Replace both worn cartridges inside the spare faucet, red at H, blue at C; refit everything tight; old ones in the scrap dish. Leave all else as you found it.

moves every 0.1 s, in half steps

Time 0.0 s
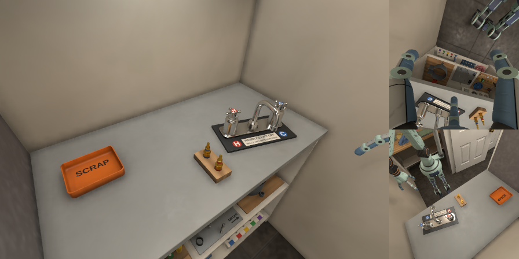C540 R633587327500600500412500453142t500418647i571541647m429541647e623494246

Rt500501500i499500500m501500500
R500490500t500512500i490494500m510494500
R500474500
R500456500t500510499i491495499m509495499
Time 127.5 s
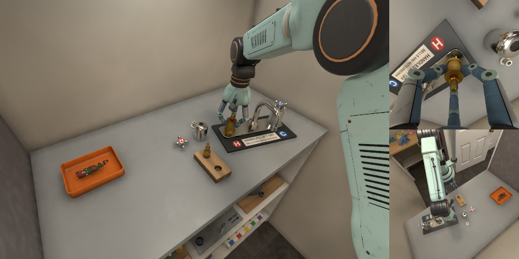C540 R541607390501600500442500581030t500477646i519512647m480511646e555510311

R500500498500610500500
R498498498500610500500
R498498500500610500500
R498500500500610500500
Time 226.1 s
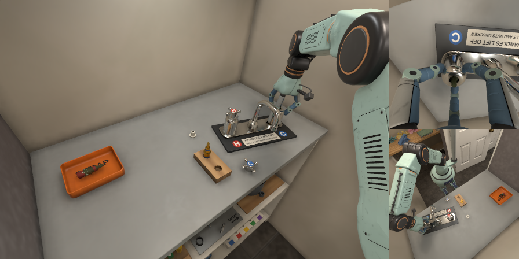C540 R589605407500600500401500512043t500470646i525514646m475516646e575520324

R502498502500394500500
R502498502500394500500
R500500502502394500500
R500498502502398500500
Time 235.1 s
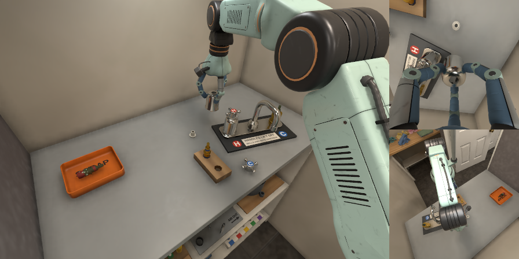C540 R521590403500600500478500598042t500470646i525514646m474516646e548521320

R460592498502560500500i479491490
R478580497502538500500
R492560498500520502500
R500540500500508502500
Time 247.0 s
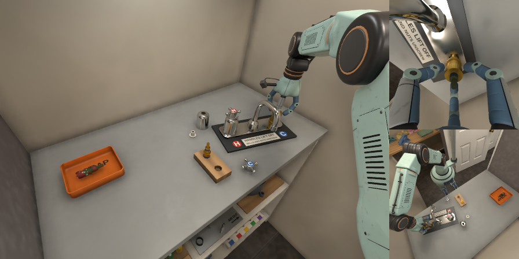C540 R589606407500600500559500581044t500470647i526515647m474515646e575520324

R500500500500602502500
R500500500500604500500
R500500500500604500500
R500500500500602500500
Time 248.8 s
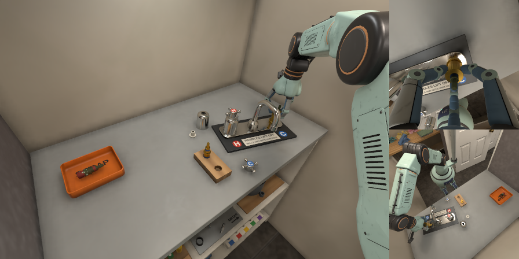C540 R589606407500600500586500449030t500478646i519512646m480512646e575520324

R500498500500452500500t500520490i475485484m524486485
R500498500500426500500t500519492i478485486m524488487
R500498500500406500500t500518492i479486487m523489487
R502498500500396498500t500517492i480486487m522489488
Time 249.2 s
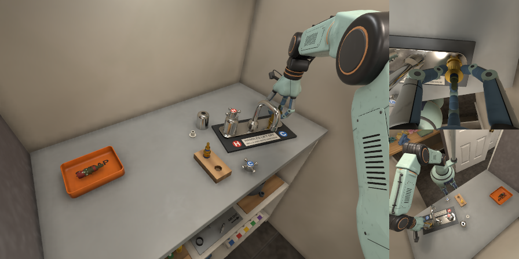C540 R589606407500600500600500498030t500477646i519512646m479511646e575520324

R502498500500394498500i480487488
R500498500500392500500t500517493m521490489
R502498502500392500500i481487489
R502498502500390500500
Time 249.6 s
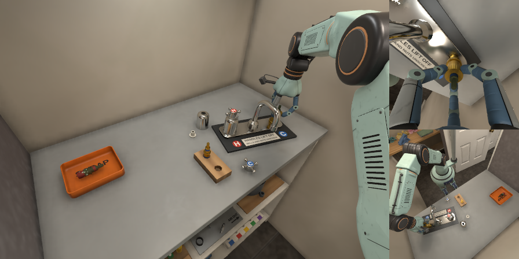C540 R589606407500600500570500571030t500477646i519511646m479511646e575520324

R500500500500394500500t500517493m520491489
R502500500502392500500i481488489
R502498502502392500500
R500498502500394500500m519491490
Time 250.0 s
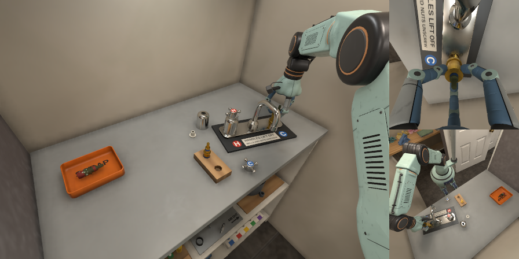C540 R589606407499600500498500600030t500477647i520511646m480511646e575520324

R500500502500392500500
R500500502502392500500
R500498502502394500500
R500498502500394500500
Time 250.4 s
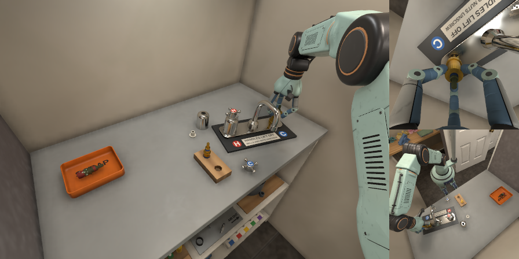C540 R589606407500600500426500568030t500477646i520511646m480512646e575520324

R500500502500392500500
R500500502502392500500
R500498502502394500500
R500498502502394500500
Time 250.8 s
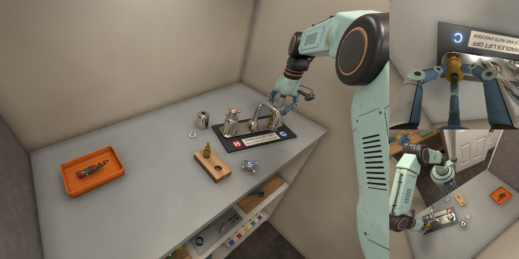C540 R590606407500600500400500494030t500477646i521511646m480512646e575520324

R500500502500392500500
R500500502500394500500
R500498502500398500500
R500498500500414500500
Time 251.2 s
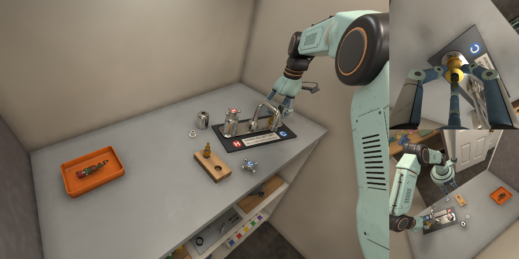C540 R590606407500600500434500424030t500478646i521512646m480513646e575520325

R500500500500438500500t500511495i485490492m514491493
R500500500500470500500t500504499i495496498m505497498
R500500500500502500500t500499500i501500500m500501500
R500500500500546502500t500497500i503501500m498502500
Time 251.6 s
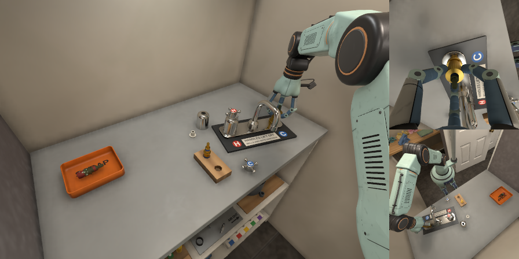C540 R590605407501600500457500410032t500477647i521512647m479513646e575520324

R500500500500584502500t500495500i504502500m496502500
R500500500500602500500t500494500i504503500m495501500
R498500500500604500500m497500500
R498500500500602500500t500498500i501501500
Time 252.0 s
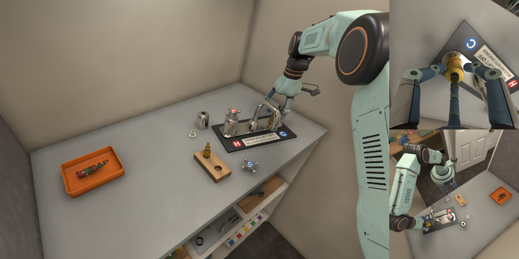C540 R589605407500600500408500460043t500470647i526515647m475515646e575520324

R500500500500602500500
R500500500500602500500
R500500500500604500500
R500500500500602500500
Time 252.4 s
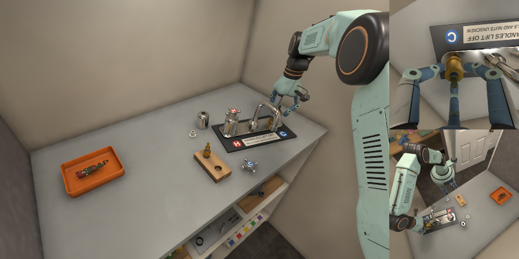C540 R589605407500600500407500536044t500470647i526515647m475515646e575520324

R500500500500602502500
R500500500500602502500
R502500500500604500500
R500500500498602500500
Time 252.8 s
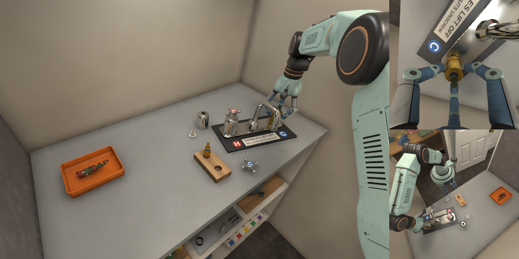C540 R590605407500600500458500591044t500470647i526515647m475515646e575520324

R500500500500602500500
R500500500500602500500
R500500500500604500500
R500500500500604500500
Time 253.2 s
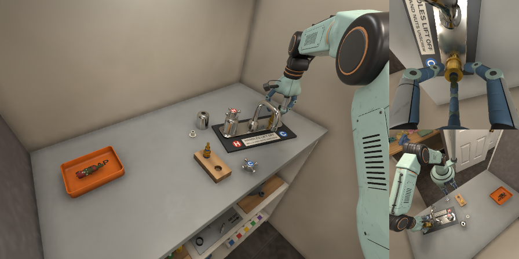C540 R589605407500600500533500594044t500470647i526515647m475515646e575520324

R500500500500602500500
R500500500500602500500
R500500500500602500500
R500500500500604500500
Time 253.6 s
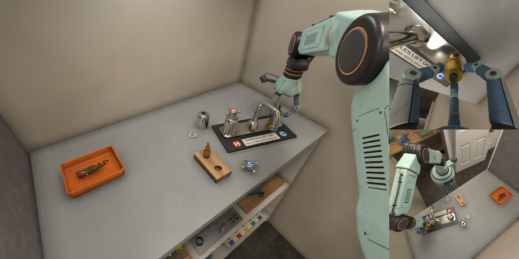C540 R589605407500600500590500544044t500470647i526515647m475515646e575520324

R500500500500604500500
R500500500500604500500
R500500500502598500500t500505500i495497500m503498501
R500500500502576500500
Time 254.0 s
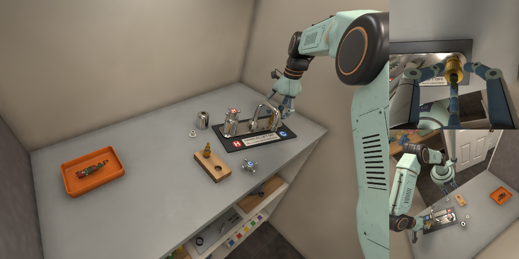C540 R589606407500600500595500469042t500471647i525515647m475515646e575520324

R500500500500550500500t500505500i495497500m504498500
R500500500500524500500t500505500i495497500m505497500
R500500500500508500500t500505500i495497500m503498500
Rt500503499i495497498m504497498
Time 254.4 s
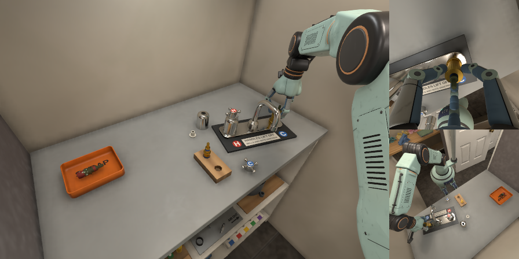C540 R589605407500600500585500448033t500476647i521512648m478514648e575520324

Rt500509496i488493494m512492494
R500500500500496500500t500512494i484491491m516490492
R500500500500476500500
R500498500500454500500i486492493
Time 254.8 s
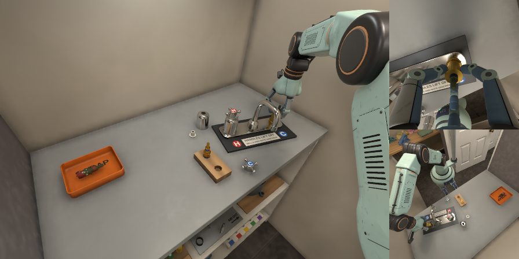C540 R590606407500600500589500454031t500477646i519511646m479513647e575520324

R498498500500426500500
R498498500500404500500
R500498500500396500500t500512495i486491493m516491492
R500498500500392500500t500514494i484490491m518490491
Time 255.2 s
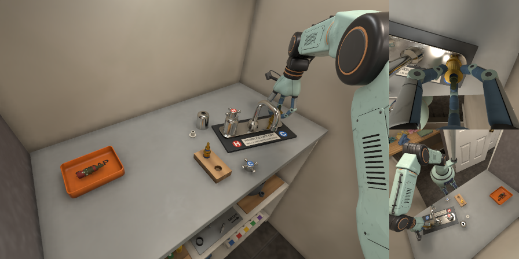C540 R589606407500600500598500518031t500477646i519512646m479512647e575520324

R500498498500392500500t500515493i482489490m520489490
R500498500500392500500t500516493i481488489m521488489
R502498500500392500500
R502498500500394500500
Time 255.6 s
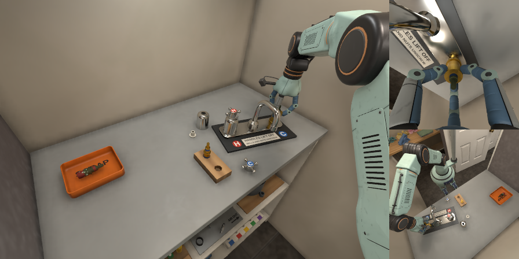C540 R589606407500600500555500584030t500477646i519511646m479512646e575520324

R502498500500394500500
R502498500500392500500
R502498500500392500500
R502498500500392500500
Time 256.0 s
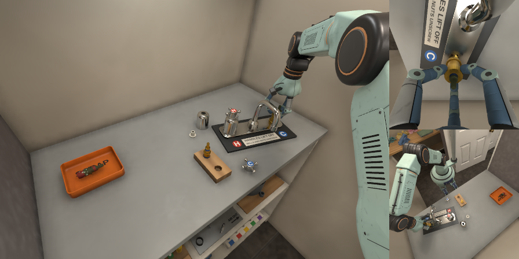C540 R589606407500600500478500598030t500477646i519511646m480512646e575520324

R502498500502392500500
R502496502502392500500
R502496502500392500500
R502498502500392500500
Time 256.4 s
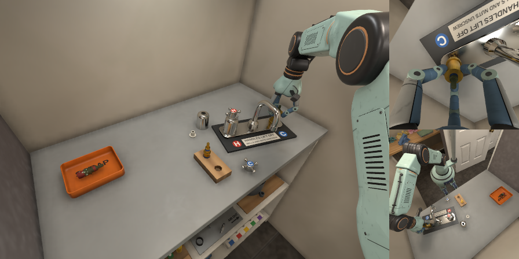C540 R589606407500600499414500551030t500477646i520511646m480512646e575520324

R502498502500394500500m518488490
R502496502502392500500
R502498502502394500500
R502498502500392500500
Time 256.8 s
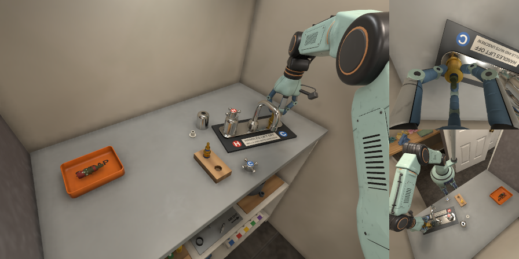C540 R589605407500600500403500474030t500477646i520511646m480513646e575520324

R499496504500392498500
R499496504502398500500
R500498502502416500500
R500498502500438500500t500512495i485491493m514490493
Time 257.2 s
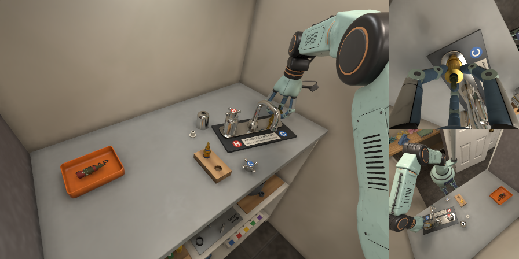C540 R590605407500600500446500416030t500477646i520511646m480513646e575520324

R500498502500470500500t500504499i495497498m505496498
R500498502500502500500t500499500i501500500m499500500
R500498502500546500500t500497500i503501500m498501500
R498498502500584500500t500495500i504502500m496502500
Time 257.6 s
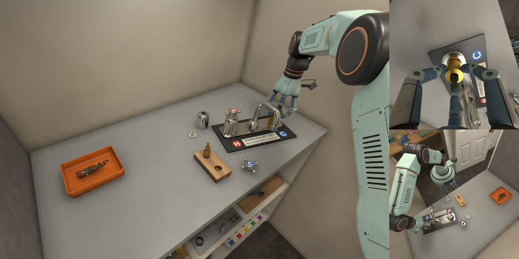C540 R590605407500600500445500416035t500475647i522512647m478514647e575520324

R500500500500602500500t500494500i504503500m496502500
R500500500500604500500t500496500i504503500m497501500
R500500500500604500500i502502500
R500500500500604500500
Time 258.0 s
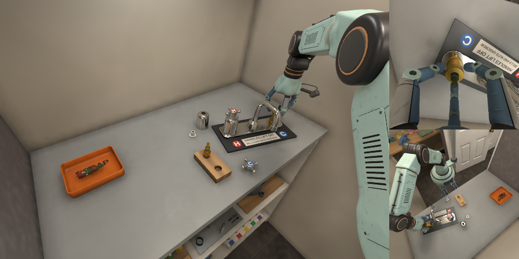C540 R590605407500600500402500478044t500470647i527515647m475515647e575520324

R500500500500602500500i499500500
R500500500500602500500
R500500500500604500500
R500500500500602500500
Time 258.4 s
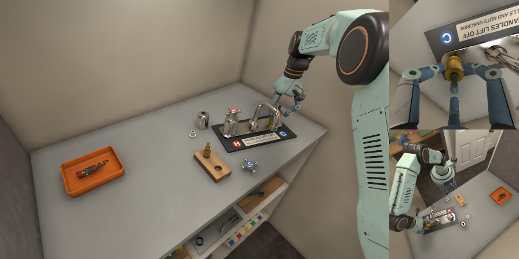C540 R590605407500600500415500552044t500470647i526515647m474515647e575520324

R500500500500604502500
R500500500500602502500
R500500500500602500500
R500500500500604500500
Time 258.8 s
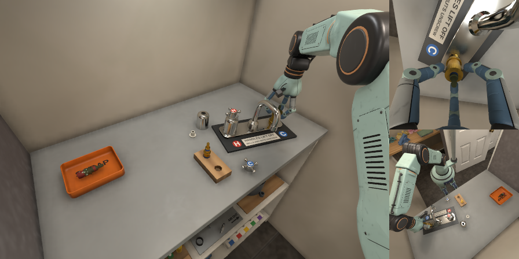C540 R590605407500600500476500597044t500470647i526515647m474515647e575520324

R500500500500604500500
R500500500500604500500
R500500500500602502500
R500500500500602502500
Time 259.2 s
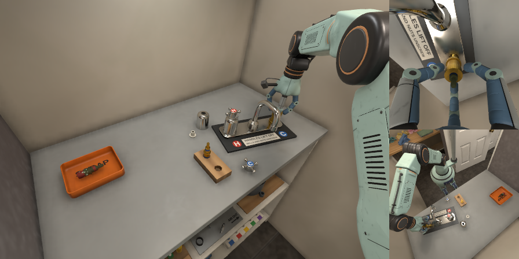C540 R589605407500600500551500586044t500470647i526515647m474515647e575520324

R500500500500602500500
R500500500500604500500
R500500500500604500500
R500500500500604500500
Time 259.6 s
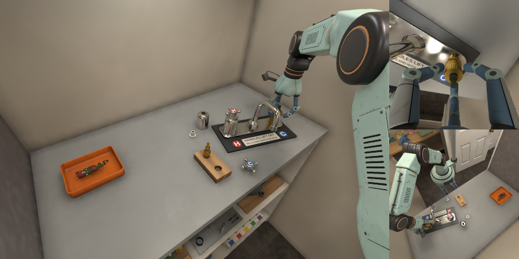C540 R590605407500600500597500525044t500470647i526515647m474515647e575520324

R500500500500602500500
R500500500500598500500t500505500i495497500m504497500
R500500500500576500500
R500500500500550500500t500505500i495497500m504497500
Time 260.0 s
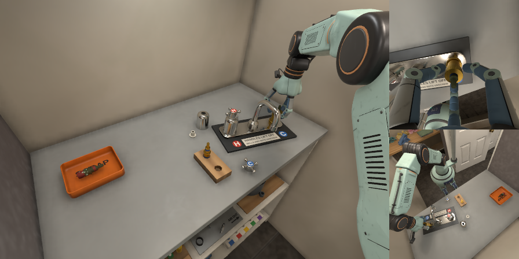C540 R590605407500600500591500458037t500473647i523513647m477513647e575520324

R500500500500526500500t500505500i495497500m505497500
Rt500505500i495497500m500500499
Rt500503499i495497498m505497498
Rt500509496i487493493m513492494
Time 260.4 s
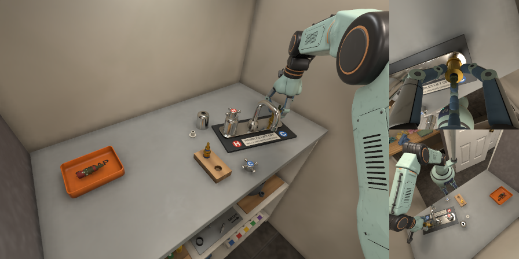C540 R590605407500600500585500448033t500476647i521512648m478513647e575520324

R500500500500496500500t500511494i484492491m516490492
R500500500500478500500t500511495i485492492
R500498500500454500500m515491493
R500498500500426500500i486492493
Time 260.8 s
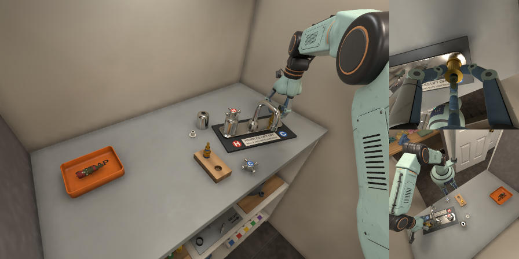C540 R590605407500600500593500463031t500477646i519511646m478512646e575520324

R500498500500404500500m516492493
R500496500500394500500t500512495i485491492m517491492
R500496500500392500500t500513494i483490491m519490491
R500496500500392500500t500515493i481489489m521489489
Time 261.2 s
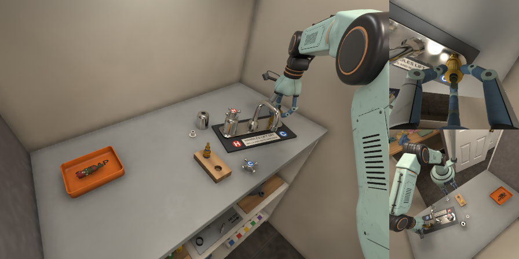C540 R589605407500600500593500538031t500477646i519511646m478512646e575520324

R500496500500394500500
R500496500500394500500
R502494500502392500500
R502494500502392500500
